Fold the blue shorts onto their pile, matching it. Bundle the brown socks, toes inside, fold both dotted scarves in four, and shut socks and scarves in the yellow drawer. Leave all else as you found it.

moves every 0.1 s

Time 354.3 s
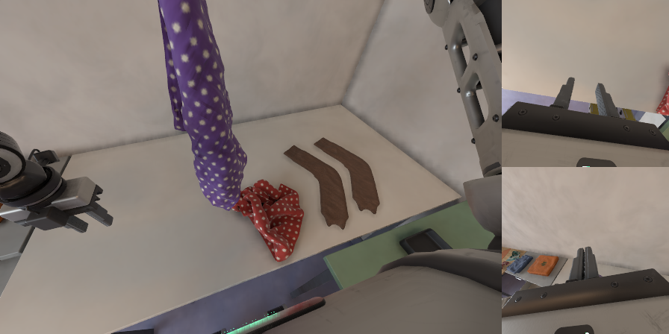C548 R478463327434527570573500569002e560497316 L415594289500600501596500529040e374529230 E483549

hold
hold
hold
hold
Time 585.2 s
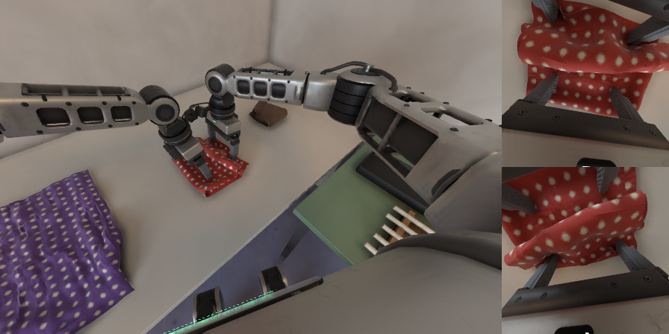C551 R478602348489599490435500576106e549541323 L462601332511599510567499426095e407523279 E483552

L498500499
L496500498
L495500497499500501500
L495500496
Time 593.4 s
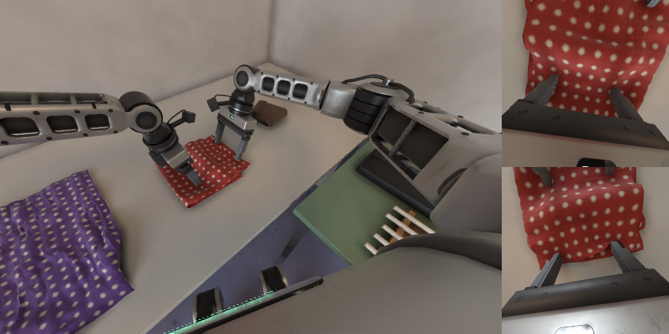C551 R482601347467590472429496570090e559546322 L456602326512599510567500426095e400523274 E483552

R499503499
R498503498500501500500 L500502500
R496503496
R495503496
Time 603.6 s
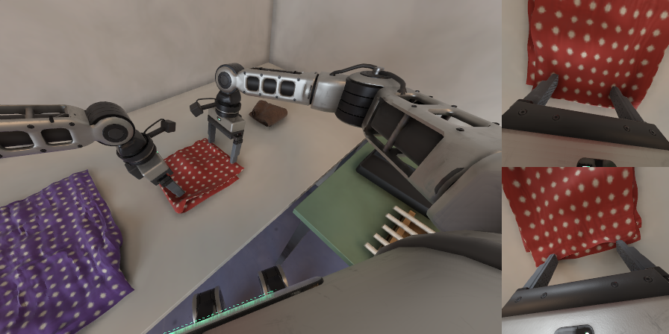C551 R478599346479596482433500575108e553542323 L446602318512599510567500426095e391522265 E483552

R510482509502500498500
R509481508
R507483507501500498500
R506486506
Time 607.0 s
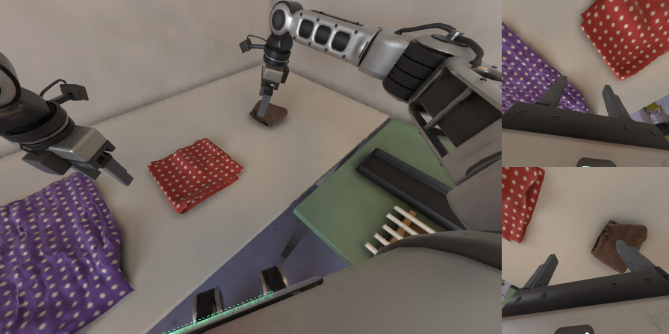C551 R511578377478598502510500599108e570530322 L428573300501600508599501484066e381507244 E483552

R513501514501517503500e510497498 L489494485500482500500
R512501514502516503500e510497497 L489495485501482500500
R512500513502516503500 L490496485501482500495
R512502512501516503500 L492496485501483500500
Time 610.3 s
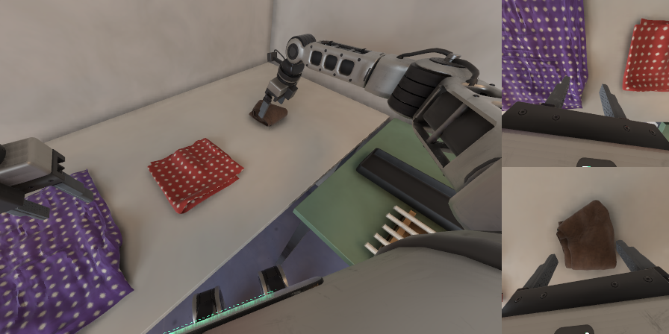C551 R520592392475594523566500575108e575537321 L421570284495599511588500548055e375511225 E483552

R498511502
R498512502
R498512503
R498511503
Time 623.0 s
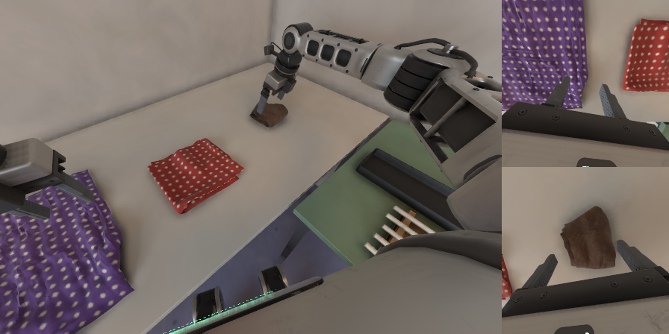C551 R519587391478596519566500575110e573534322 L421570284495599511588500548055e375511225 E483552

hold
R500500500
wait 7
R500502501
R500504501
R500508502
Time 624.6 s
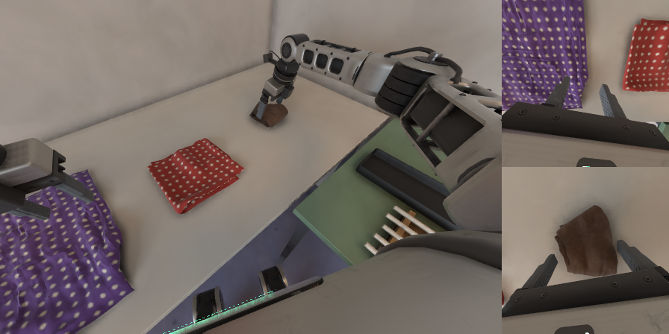C551 R518593393478596519566500575110e570536322 L421570284495599511588500548055e375511225 E483552

R498514502
R498514502
R498513502
R498511502
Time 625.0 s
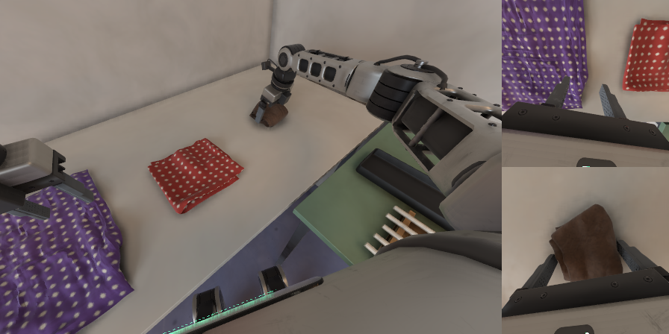C551 R517599394478596519566500575110e568539322 L421570284495599511588500548055e375511225 E483552

R499510502
R499508501
R499505500
hold
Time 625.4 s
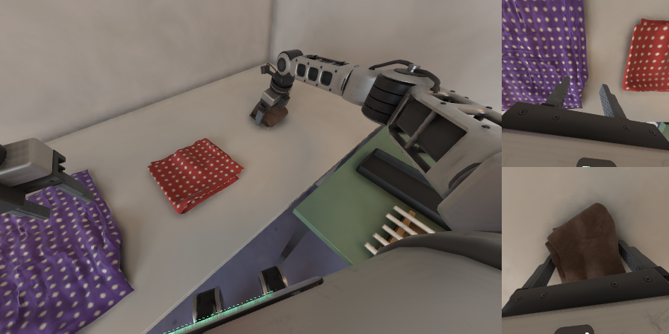C551 R517602394478596519566500575110e566541322 L421570284495599511588500548055e375511225 E483552

hold
R500501500500500499490
hold
R500501501
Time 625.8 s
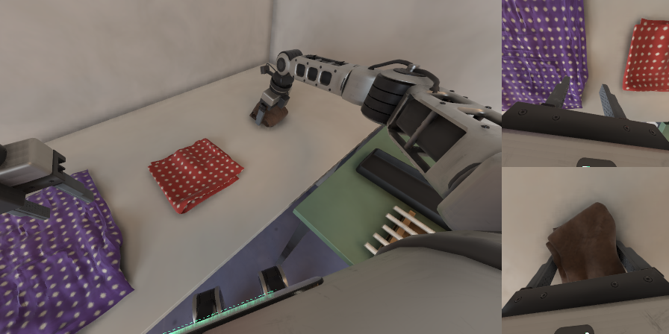C551 R517602394478596519566500576100e566541322 L421570284495599511588500548055e375511225 E483552

hold
R500501501500500500490
hold
hold
hold
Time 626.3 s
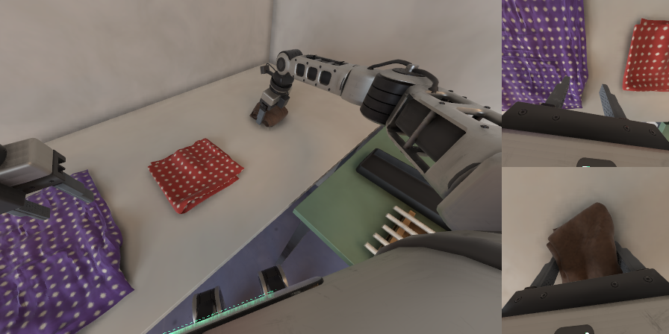C551 R517602394478596519565500576090e565541322 L421570284495599511588500548055e375511225 E483552

R500501500500501500490
hold
hold
hold
R501501500500500500490
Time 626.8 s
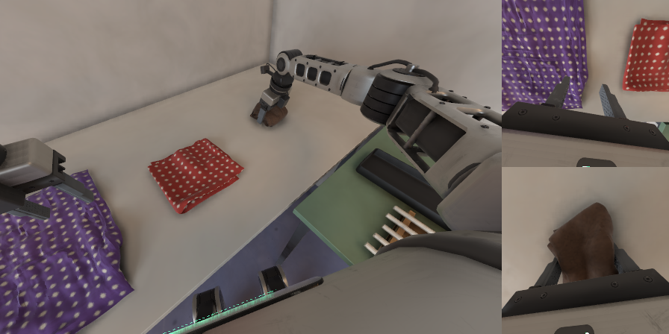C551 R517602394478596519566500575080e566541322 L421570284495599511588500548055e375511225 E483552

hold
hold
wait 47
R500501500500500500490
hold
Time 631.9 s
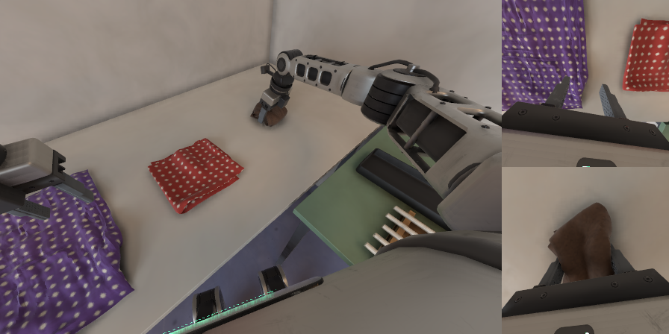C551 R517602394478596519566500575061e566541322 L421570284495599511588500548055e375511225 E483552

hold
R500501500500500500497
hold
hold
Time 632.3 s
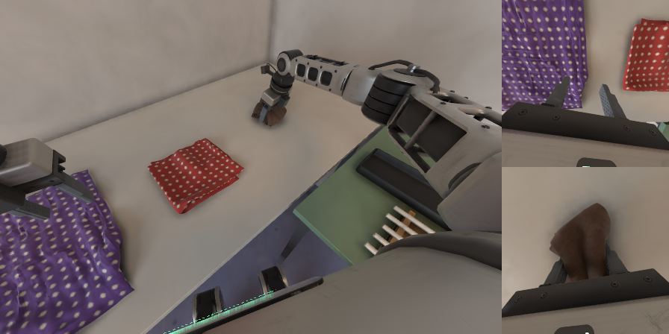C551 R517602394478596519566500575058e566541322 L421570284495599511588500548055e375511225 E483552

R500501500500500500490
R500501500500500500490
R500501501500500500490
R500501501500500500490
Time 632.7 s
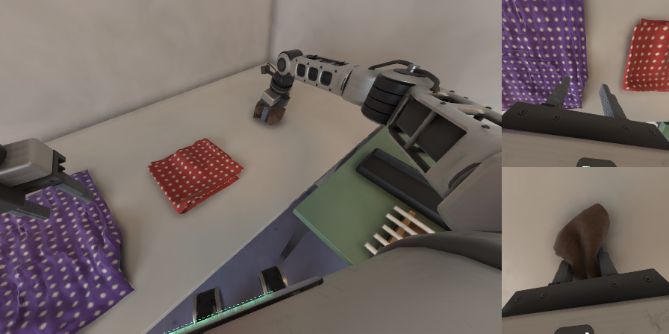C551 R517602394478596519566500575038e566541322 L421570284495599511588500548055e375511225 E483552

hold
R499501500500500500492
hold
hold
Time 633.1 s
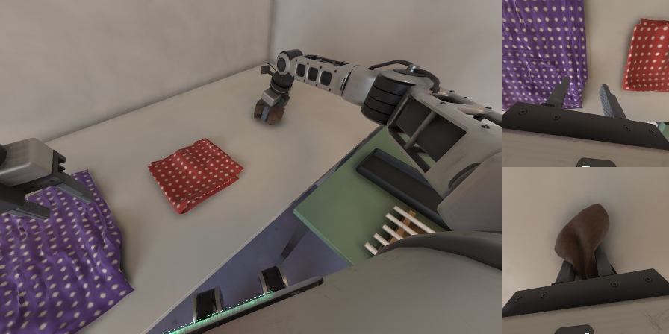C551 R517602394478596519566500575031e566541322 L421570284495599511588500548055e375511225 E483552

hold
R500501501500499500490
R500501501500499500490
R499501500500500500500
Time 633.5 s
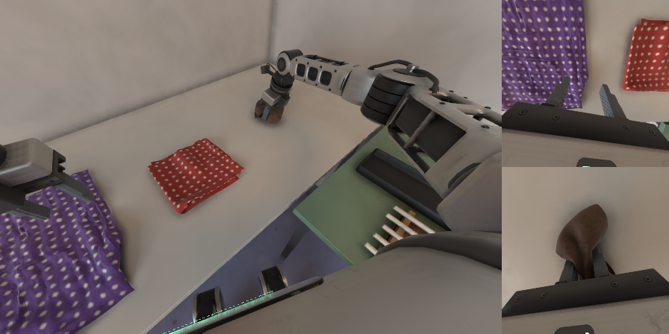C551 R517602394478596519566500575023e566541322 L421570284495599511588500548055e375511225 E483552

hold
R500501500500500500490
R500501501500500500490
R500501501500500500496
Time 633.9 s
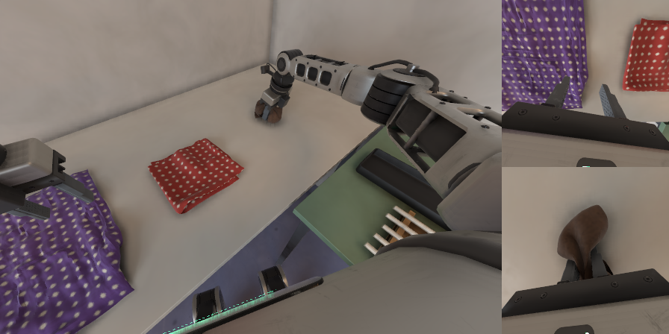C551 R517602394478596519566500575019e566541322 L421570284495599511588500548055e375511225 E483552

R500501500
R500501500500500500490
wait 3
R500501500500500500491
hold
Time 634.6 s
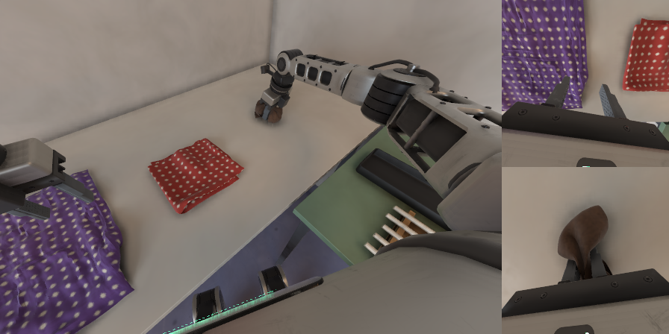C551 R517602394478596519566500575018e566541322 L421570284495599511588500548055e375511225 E483552

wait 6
R499500500
R499499500
R499497500e500495501
R500494500
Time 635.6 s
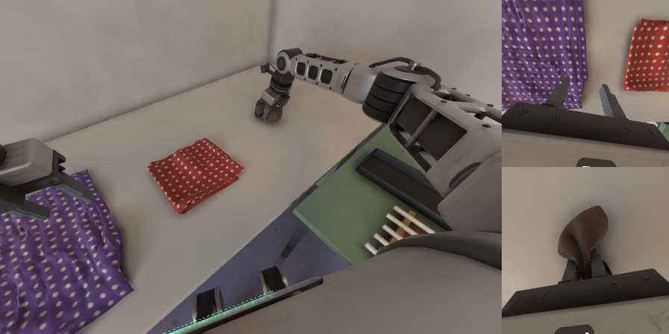C551 R517601394478596519566500575018e566540322 L421570284495599511588500548055e375511225 E483552

R500491500
R500489499
R500487499
R500486499
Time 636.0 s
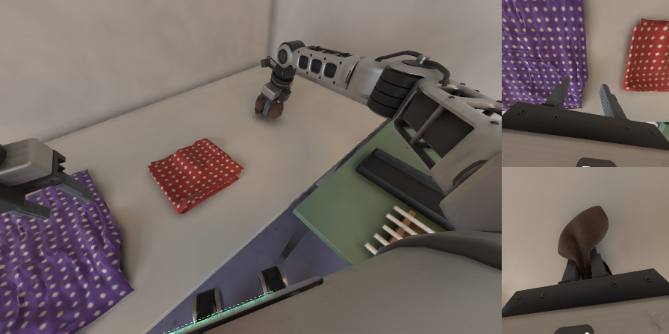C551 R517597394478596519566500575017e567538322 L421570284495599511588500548055e375511225 E483552

R500485499
R500484498
R501482495499502500500
R500480492499503499500
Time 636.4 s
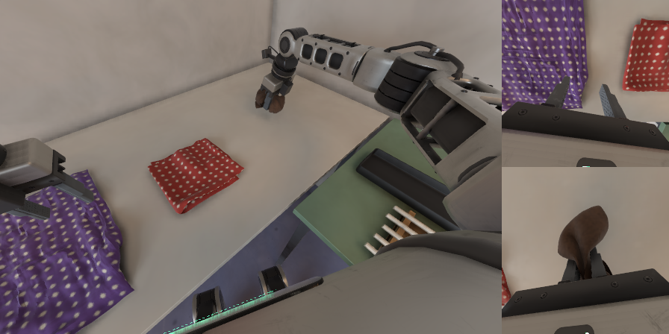C551 R517589392479596519567500574017e569535322 L421570284495599511588500548055e375511225 E483552

R501476486499504498500
R500473479499505499500
R500472474498506499500e520483495
R500473471498506499500
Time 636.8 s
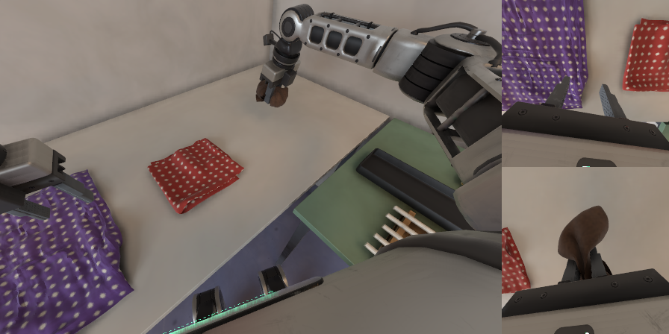C551 R517578384482596519572500569017e576529321 L421570284495599510588500548055e375511225 E483552

R499477470498506498500
R499482471498507498500
R499486471497508499500
R499488470496509499500
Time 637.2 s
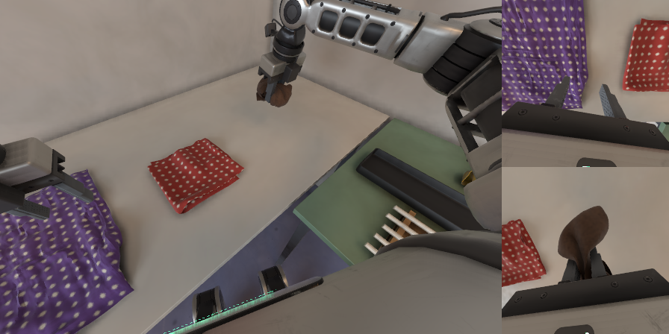C551 R517569370486597518580500561017e582525319 L421570284495599510588500548055e375511225 E483552

R498489470496509498500
R498490469496509498500
R497491467496509498500
R497492466496509498500
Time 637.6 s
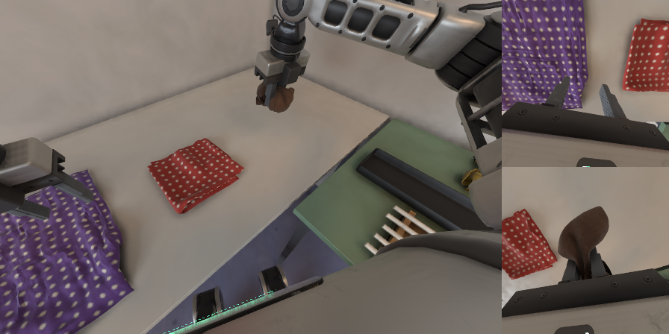C551 R516565356491599514587500550017e585523317 L421570284495599510588500548055e375511225 E483552

R497493465497510498500e503493498
R497494465497510498500e503493498
R497496468496508498500e501494499
R497498473497507498500
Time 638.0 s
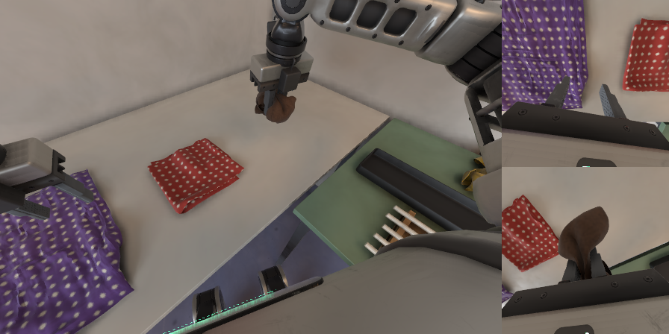C551 R514563342496599511592500539017e586520317 L421570284495599510588500548055e375511225 E483552

R497499479498506499500
R498500486498504500500
R499500493499502500500
hold
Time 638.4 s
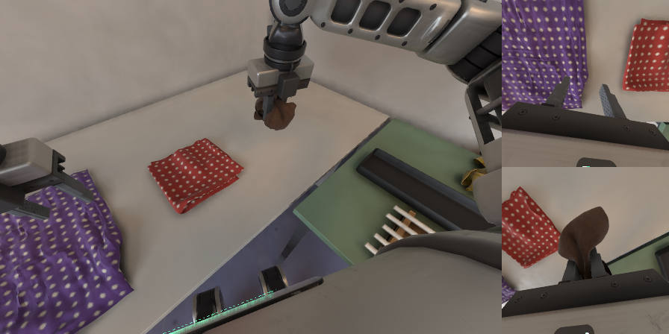C551 R514563336497600509594500535017e585519317 L421570284495599510588500548055e375511225 E483552

R500500500500501500500
hold
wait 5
R500497500 L500498500e501494500
R500491500e499491500 L500492500e501489499
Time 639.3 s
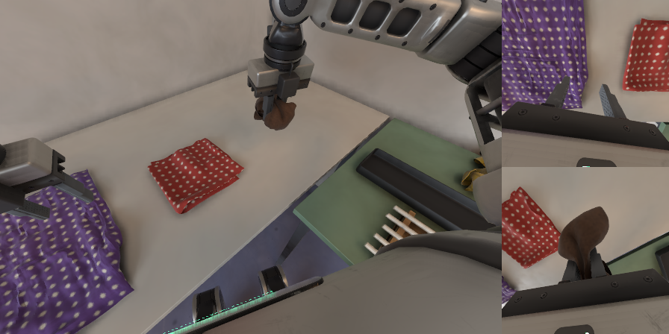C551 R514563336497600509594500535017e585519317 L421570284495599510588500548055e375510225 E483552

R500484500e499485500 L500484500e500485499
R500478500e499480500 L500478500e500482500
R500478500e499479500 L500478500e500480500
R500480500e499481500 L500480500e500481500
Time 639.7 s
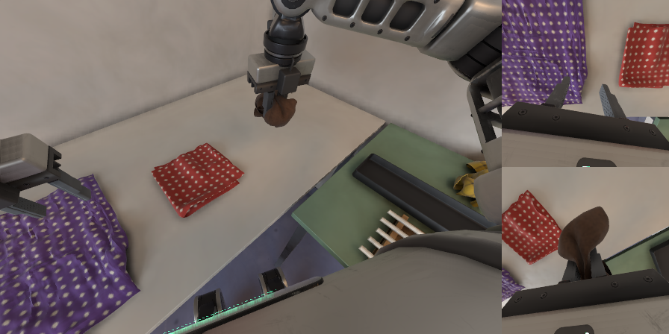C551 R514561337497600509594500535017e585517317 L421568284495599511588499548055e376508224 E483552

R500481500e499482500 L500481500e500482500
R500482500500502500500e500482500 L500482500e500482500
R500482500e500482500 L500482500e500482500
R500483500e500483500 L500483500e500482500
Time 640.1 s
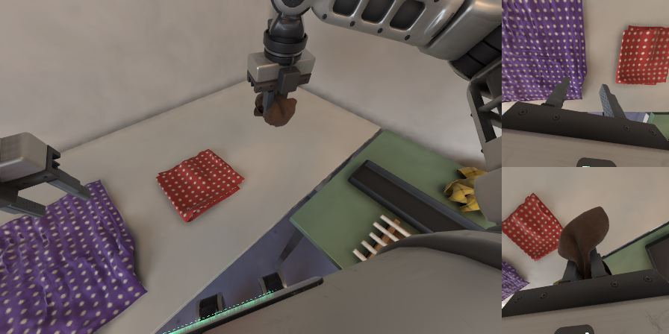C551 R514560336497600509594500534017e585517317 L421568284495599511588500548055e376508224 E483552

R500484500e500483500 L500484500e500483500
R500484500e500483500 L500484500e500483500
R500484500e500483500 L500484500e500483500
R501483500e500483500 L500483500e499483500
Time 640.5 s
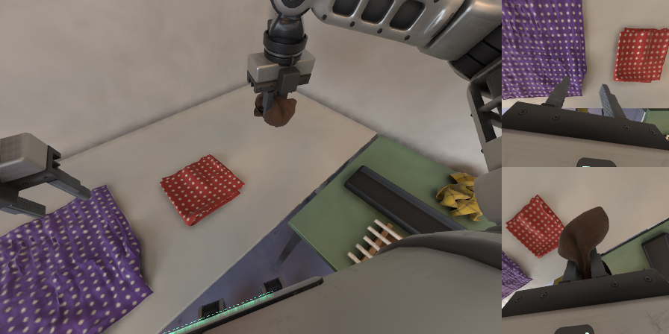C551 R514561336497600509594500534017e585518317 L421568284495599510588500548055e376509224 E483552

R501483500e500481500 L500483500e499481500
R500486500e500481500 L500486500e499481500
R500492500 L500492500e500488501
hold
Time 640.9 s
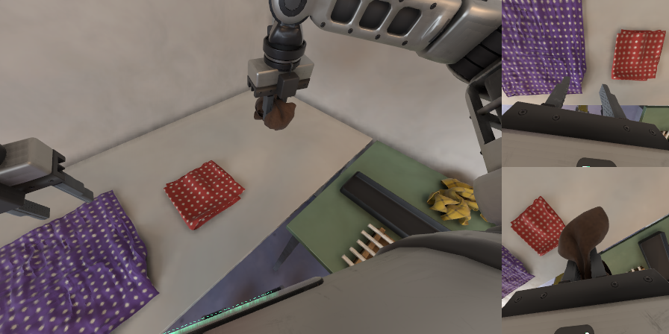C551 R514563336497600509594500534017e585519317 L421570284495599511588500548055e375510225 E483552

hold
hold
hold
hold
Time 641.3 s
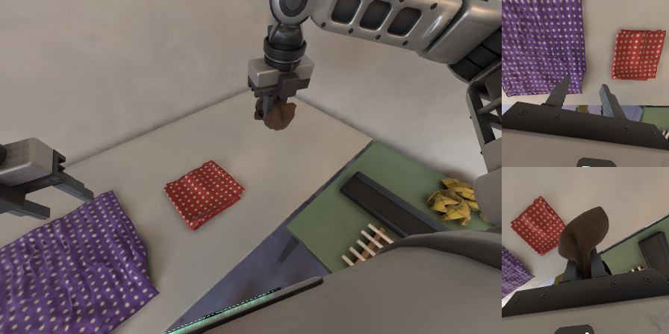C551 R514563336497600509594500534017e585519317 L421570284495599510588500548055e375510225 E483552

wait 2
B499500498
B498500495
B496500492
B495500490
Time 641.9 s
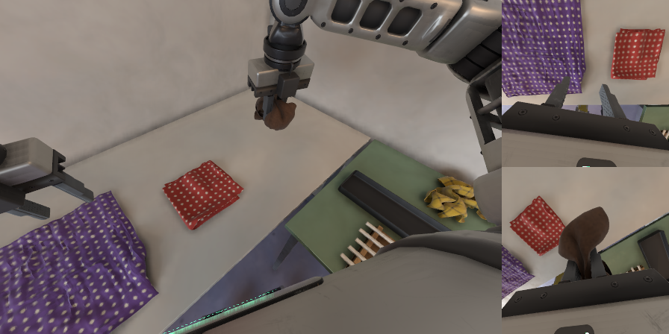C551 R514563336497600509594500534017e585519317 L421570284495599510588500548055e375510225 E483552

B494500488
B494500486
B493500485
B493500484
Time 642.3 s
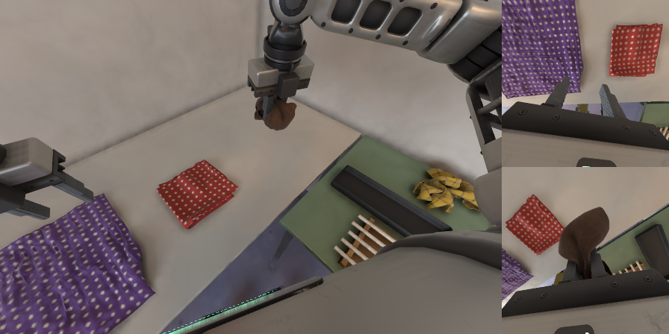C551 R514563336497600509594500534017e585519317 L421570284495599510588500548055e375510225 E483552

B493500483
B492500483
B492500484
B493500484
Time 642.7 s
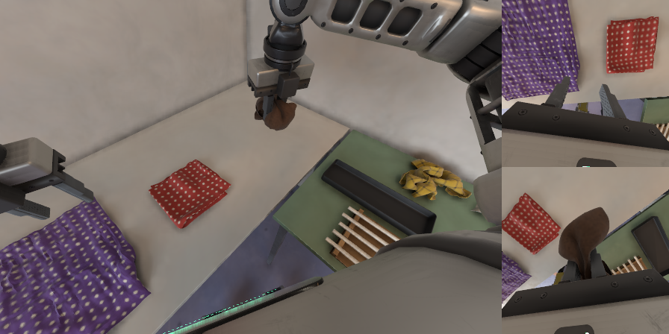C551 R514563336497600509594500534017e586519316 L421570284495599510588500548055e376510225 E483552

B493501485
B494501486
B495500488
B496500490
